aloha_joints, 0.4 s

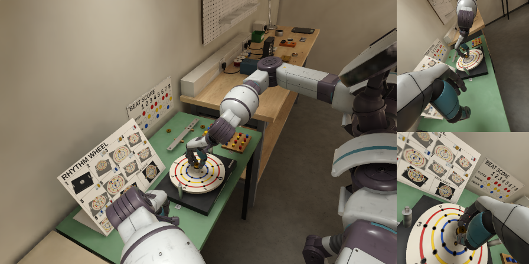R joints 112 31 -100 117 44 -88 104, 676 -4 104, 0 1 -100, 97 -24 0, 18, tips 22 39 153, 34 77 155, 9 78 154. L joints 96 83 -69 112 111 -62 -43, 598 388 215, 1 0 -100, -41 91 0, 42, tips 22 -27 153, 34 -89 154, 9 -89 154. Torso joints 445. Base. Camera 246 748 923, 39 -70 -60, -89 -46 -4
[1.678, 1.445, -1.206, 1.956, 1.945, -1.083, -0.743, 0.36, 0.022, -0.027, 0.153, 0.034, -0.089, 0.154, 0.009, -0.089, 0.154, 1.955, 0.547, -1.754, 2.034, 0.776, -1.534, 1.819, 0.15, 0.022, 0.039, 0.153, 0.034, 0.077, 0.155, 0.009, 0.078, 0.154, 0.445, 0.000, 0.000, 0.000]

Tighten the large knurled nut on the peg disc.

[1.678, 1.447, -1.206, 1.957, 1.947, -1.081, -0.744, 0.36, 0.022, -0.026, 0.153, 0.034, -0.089, 0.154, 0.009, -0.090, 0.154, 2.026, 0.350, -1.826, 1.852, 1.091, -1.848, 2.459, 0.02, 0.022, 0.046, 0.151, 0.033, 0.070, 0.153, 0.009, 0.076, 0.153, 0.445, 0.000, 0.000, 0.000]
